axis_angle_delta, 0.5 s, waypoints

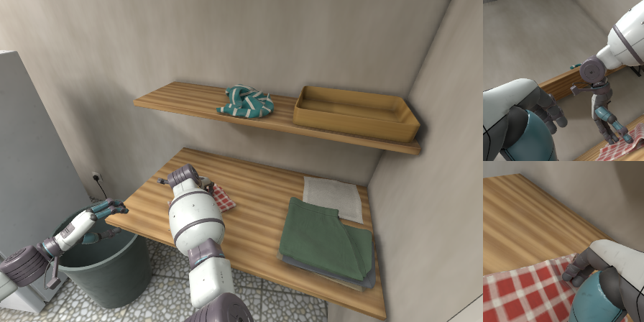R 853 -13 802, 1 -1 -100, 100 0 1, 98, tips 22 -2 153, 29 117 155, 6 117 154. L 612 171 874, 80 -32 -50, -46 19 -87, 62, tips 21 -17 153, 30 -99 154, 6 -99 154. Base. Camera 246 -393 1504, 78 26 -57, 33 -94 2

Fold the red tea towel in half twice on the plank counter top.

right position: -1.5 -0.1 -0.2; rotation: 0.03 0.00 1.00 18.9; gripper: 9.8; thumb: -0.1 0.1 0.0; index: 0.0 0.0 0.0; middle: 0.0 0.1 0.0
left position: 0.0 0.0 0.0; rotation: 0.56 0.82 0.12 0.5; gripper: 6.1; thumb: 0.0 0.0 0.0; index: 0.0 0.0 0.0; middle: 0.0 0.0 0.0
base: 0.1 0.0 0.0
